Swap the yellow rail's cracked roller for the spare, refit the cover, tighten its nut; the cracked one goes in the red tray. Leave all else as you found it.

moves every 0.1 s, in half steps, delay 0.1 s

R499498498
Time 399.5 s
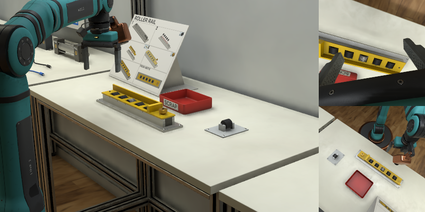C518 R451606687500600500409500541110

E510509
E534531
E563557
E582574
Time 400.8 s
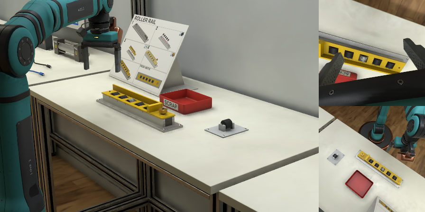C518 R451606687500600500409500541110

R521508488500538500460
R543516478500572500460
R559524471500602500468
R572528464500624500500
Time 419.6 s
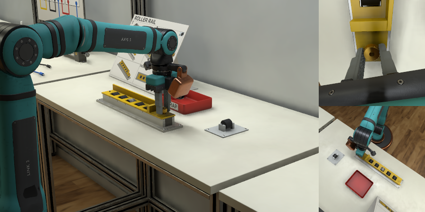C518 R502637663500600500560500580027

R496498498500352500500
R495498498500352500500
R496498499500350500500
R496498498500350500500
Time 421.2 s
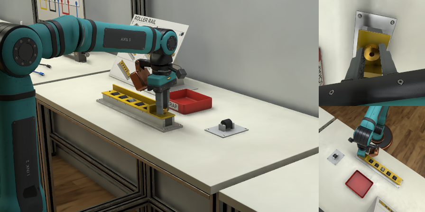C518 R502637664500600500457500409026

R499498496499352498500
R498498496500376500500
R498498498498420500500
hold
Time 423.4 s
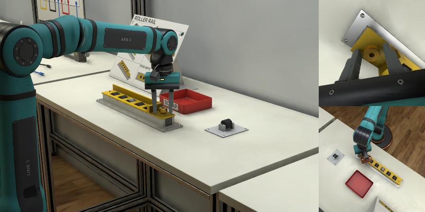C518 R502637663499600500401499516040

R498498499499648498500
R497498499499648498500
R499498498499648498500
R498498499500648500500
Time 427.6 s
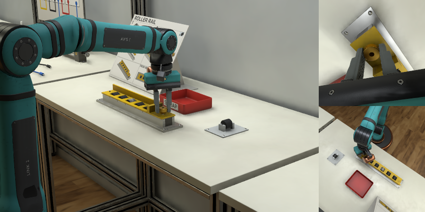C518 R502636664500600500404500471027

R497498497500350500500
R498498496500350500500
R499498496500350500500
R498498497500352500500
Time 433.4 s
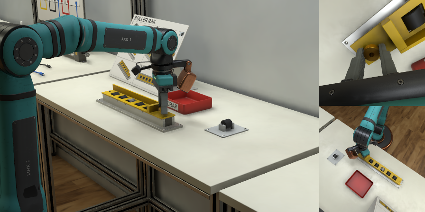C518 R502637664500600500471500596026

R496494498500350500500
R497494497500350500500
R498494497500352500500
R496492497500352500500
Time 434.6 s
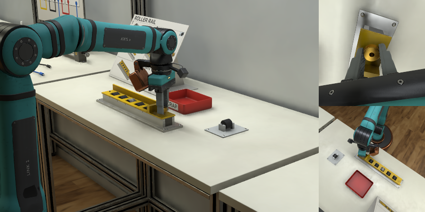C518 R502636664500600500467500406026

R497490496500376500500
R498492498500420500500
R499492498500462500500
hold
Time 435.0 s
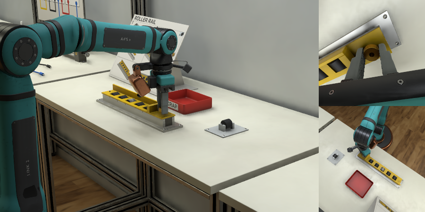C518 R502636663500600500536500407026

hold
hold
R500480496
R507464490500504500500
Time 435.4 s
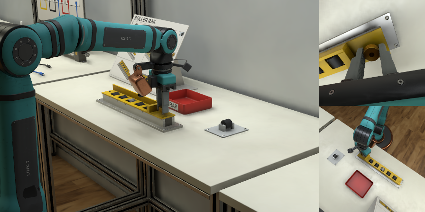C518 R502636663500600500541500409026

R526462468500516500500
R548476443500528500500
R567492420500540500500
R575506409500544500500
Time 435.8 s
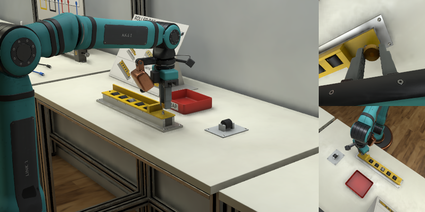C518 R505631659500600500535500406026

R571530413500542500500
R559556428499534498500
R537576454498522498500
R518580474
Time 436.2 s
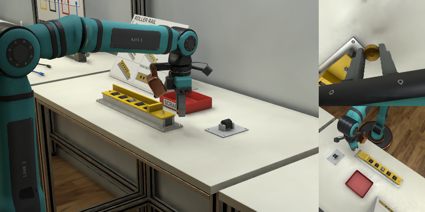C518 R517635646499600501513501401026

R505564490
R500542496
R498520498
hold
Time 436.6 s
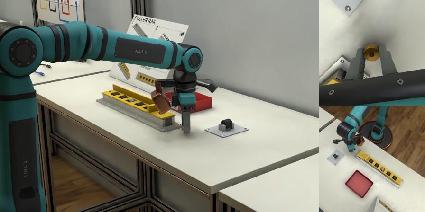C518 R519646643500600500508500400026

R496500500
hold
hold
hold
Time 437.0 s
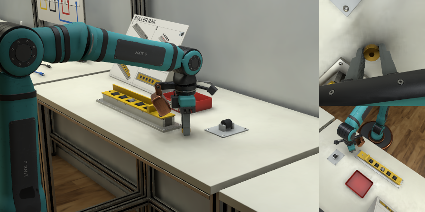C518 R519648643500600500508500400026

R498498500500500500518
hold
hold
hold
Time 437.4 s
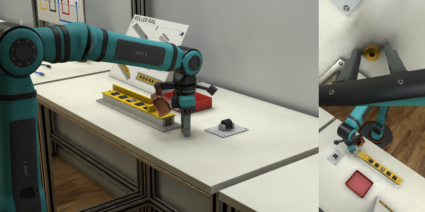C518 R519648643500600500508500400044

R498494498
R498478498
R498456498
R496422502500502500500
R491396509500506504500
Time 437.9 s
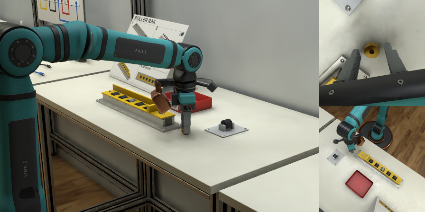C518 R519644643500600500508500400044

R473390534501520514500
R451402563500536524482
R429432597502552536500
R415458621506564544500
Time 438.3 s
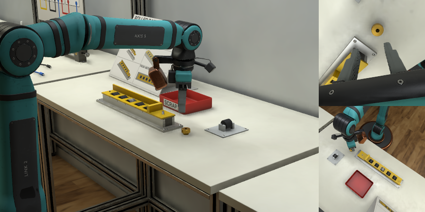C518 R516629647494600501499501400044

R407476636512570549500
R405484643517574550500
R404486646522574548500
R408486646527574545500
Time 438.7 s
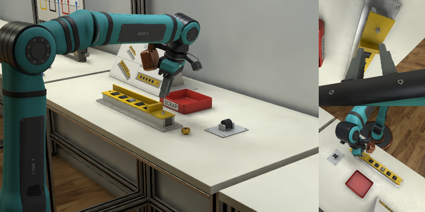C518 R501624671470594514458500409026

R409488645533574541500
R419494638534570537500
R436508607528556528500
R458520571521538518500
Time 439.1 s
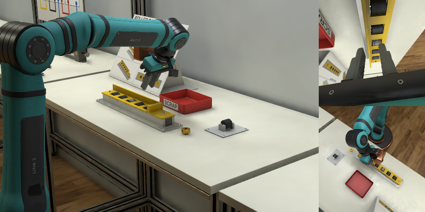C518 R487622694462582542426500433026

R477520536512520510500
hold
hold
R497502500
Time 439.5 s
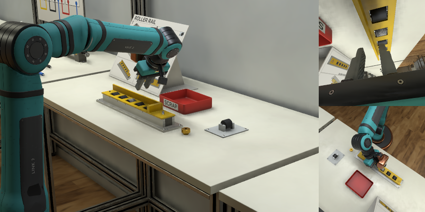C518 R483625700462577552419499442026

hold
hold
R498498499
R498500499
R498510499
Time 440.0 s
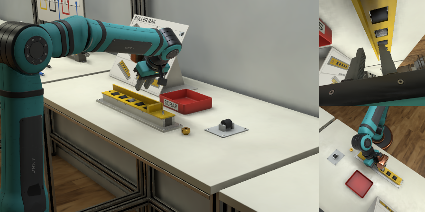C518 R483626700462576553418500442026

R498524499
R498540499
R498546499
R498540499
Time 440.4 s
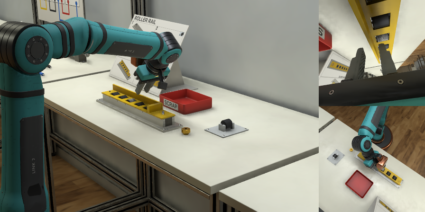C518 R483630701462576553418500442026

R498528499
R498514499
hold
hold
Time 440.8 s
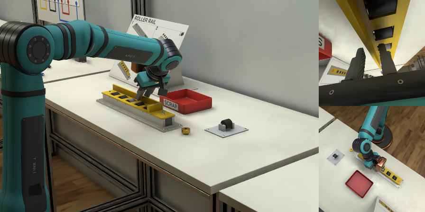C518 R483635701462576553418500442026

R498498499500500500474
R498498499
hold
hold
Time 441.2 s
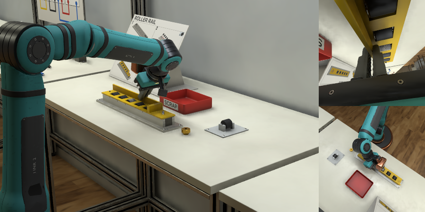C518 R483635701462576553418500442006

R498496499
R498488499
R498476499
R495458497
R489446492
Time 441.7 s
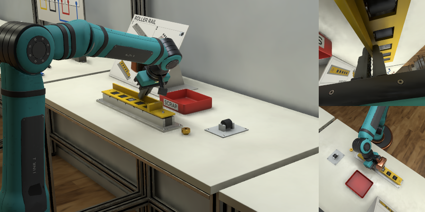C518 R483634701462576553418500442005

R462450473
R431466451
R405492433
R400518430
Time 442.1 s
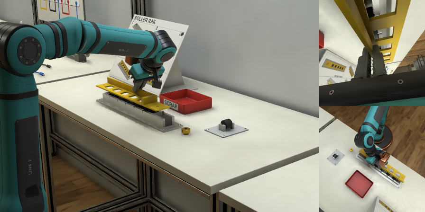C518 R477627696463576553418500442005

R423550443
R452574464500500500500
R477580484
R490570493
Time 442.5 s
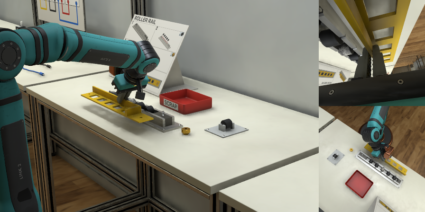C518 R465635688463576553418500442005

R496550495
R498530496
R500516497
hold
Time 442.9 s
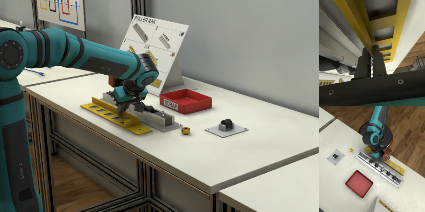C518 R464644687463576553418500442005

hold
hold
R498500499500500500521
hold
R498498499
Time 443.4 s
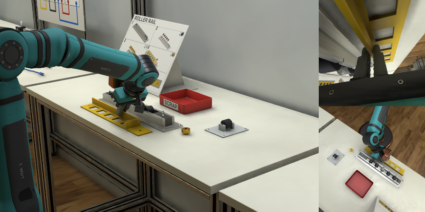C518 R464644687463576553418500442018

hold
R498486499
R498470499
R500442503500508500500
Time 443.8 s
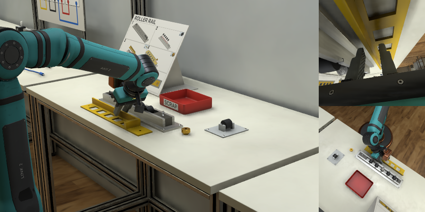C518 R464644687463576553418500442026

R506414509500524500500
R510408521500548500500
R517420532501574498500
R520446538501590498514
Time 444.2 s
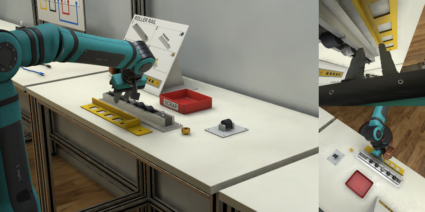C518 R466632689471577557410499456026

R520466539503592499500
R520480534502588499500
R518488531502582500500
R516492528502576498500
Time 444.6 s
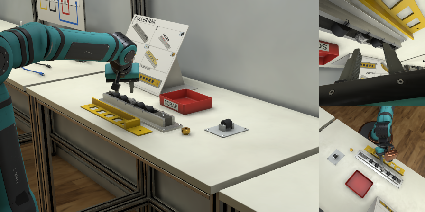C518 R469626696502577564400500504040

R515494525502572498500
R515496523502570498500
R515498522502570499500
R516500522502570499500
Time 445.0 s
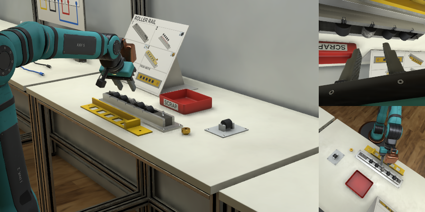C518 R471626699525577559408500539040

R514504522502570499500
R512514518503564498500
R510524515502556499500
R506522508501538499500
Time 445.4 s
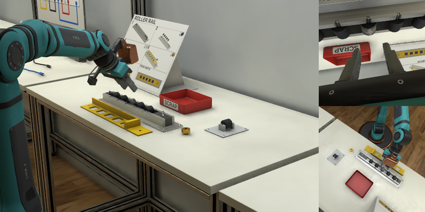C518 R474628703547577544432500573040

R503514503
hold
hold
R501498498500502500500
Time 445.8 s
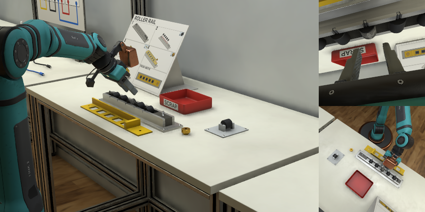C518 R475630704553576538442500581040

hold
hold
hold
R498514499
R498528499
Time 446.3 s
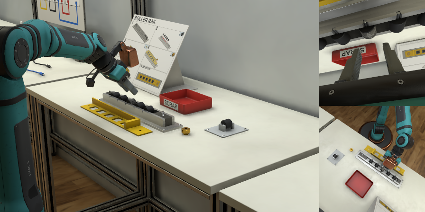C518 R475630704553576537443500582040

R498546499
R500550497
R500544497
R500530497
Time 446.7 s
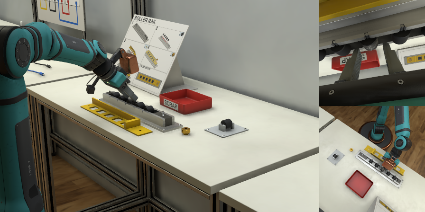C518 R475637704553576537443500582040

hold
hold
R500500497
R500500497500500500460
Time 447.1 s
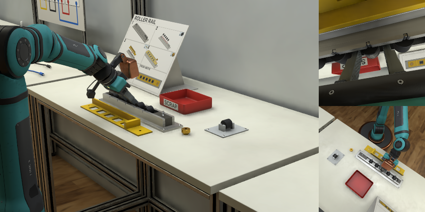C518 R475640704553576537443500582040

hold
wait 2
R500496500
R500482500
R503464500
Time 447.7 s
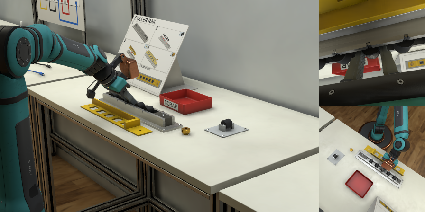C518 R475640704553576537443500582029

R512434501500498500500
R528412505500494500500
R566414514500488500500
R600436522500482500500
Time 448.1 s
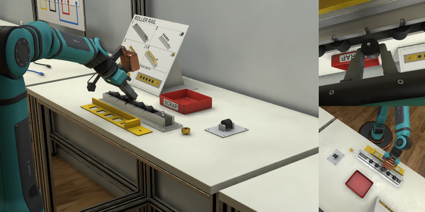C518 R476632705552577538442500581029

R626464529501476498500
R636480531501474498500
R640488532501474498500
R642492532501474499500
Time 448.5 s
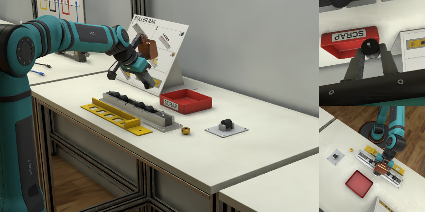C518 R494625709547577543433500574029

R640498531501474499500
R634506528501476499500
R601522521502482499500
R565534514502488499500
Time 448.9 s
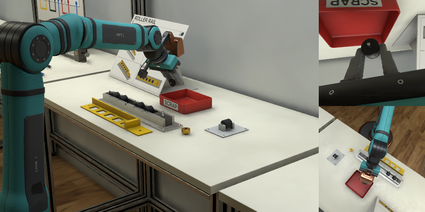C518 R517624715540577550422500563029

R529530505
hold
hold
hold
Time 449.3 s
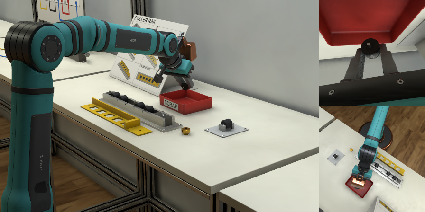C518 R525629716538576552419500559029

R499498498
hold
R499508498
R499526498
R499548498
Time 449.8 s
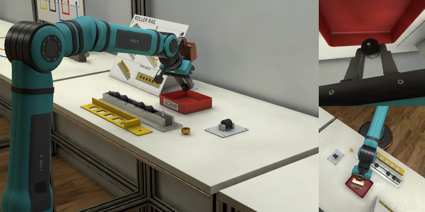C518 R525630716538576552419500559029

R497566500
R497568500
R497552500
R498530497
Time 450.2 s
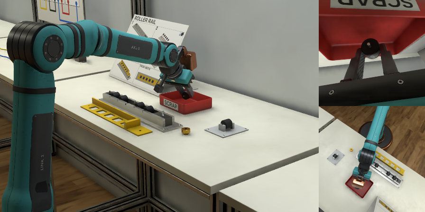C518 R525639716538576552419500559029

hold
hold
hold
hold
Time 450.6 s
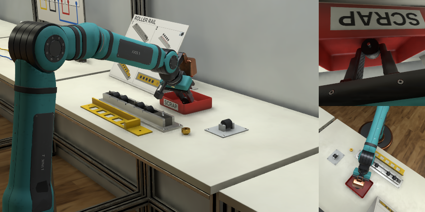C518 R525643716538576552419500559029

R499498498500500500516
hold
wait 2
R497486500
R497466500
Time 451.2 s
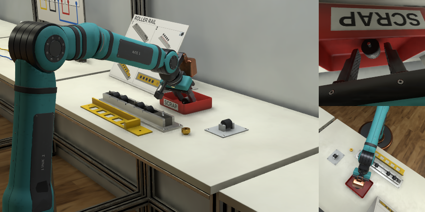C518 R525644716538577552419500559045

R501436494
R505402486502502499500
R516394458502506499500
R533410416500512500500
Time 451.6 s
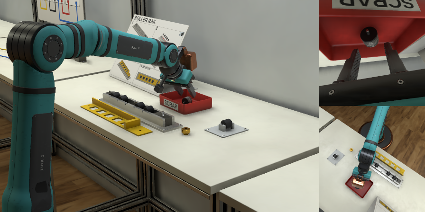C518 R525636716538576552419500559045

R548444377499516498500
R560472352499520498500
R563490340499522498500
R567498335500524500500
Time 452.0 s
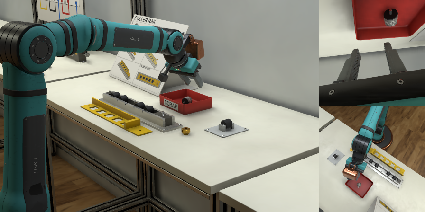C518 R532624700542576549424500565045

R567500333500524500500
R567502334500524500500
R565508338499524499500
R562520348499522499500
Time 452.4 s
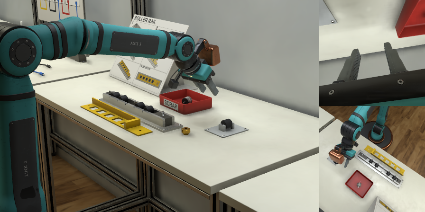C518 R543624673548576544433499574045

R549534374498518499500
R533548417497512500500
R517546455
R506530482498504499500
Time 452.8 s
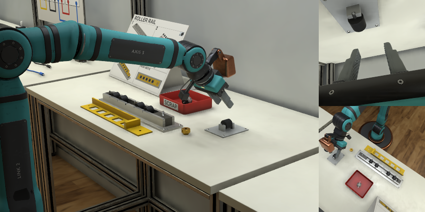C518 R552629652552576539441499581045

hold
hold
hold
hold
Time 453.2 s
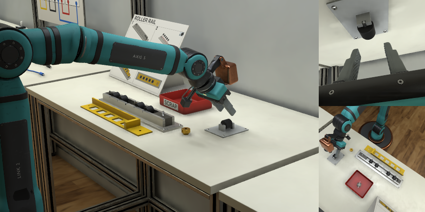C518 R553633650553576538442500582045

R500512497
R501526496
R501544496
R500550497
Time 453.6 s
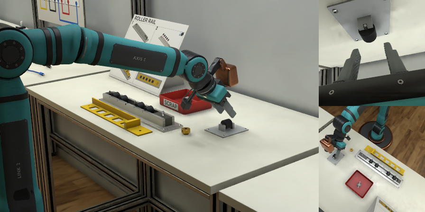C518 R553635650553576537442500582045

R498542499
R497530498
hold
R497504498
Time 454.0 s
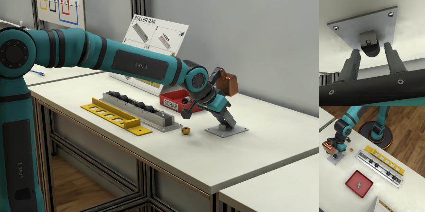C518 R553642649553576537442500582045

hold
R498498499500500500460
R498498499500500500460
R498496499500500500462
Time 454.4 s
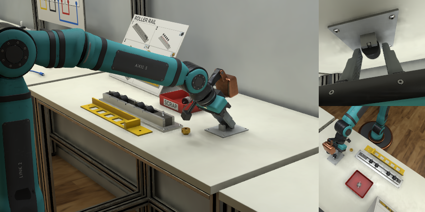C518 R553643649553576537442500582038

hold
R497494500
R497482500
R497464500
R490430503
